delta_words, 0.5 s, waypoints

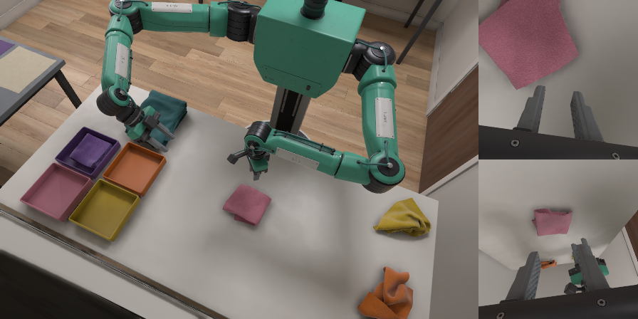R -207 803 525, 65 73 -20, 30 0 95, 43. L 93 931 483, 2 99 -10, -30 11 95, 32. Base. Camera 1049, 3 86 50, 100 -4 0

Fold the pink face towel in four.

R left 11 up 3 away 8 tipnear 1 cw 5 tipright 5 L left 32 down 44 away 1 ccw 2 B500500500
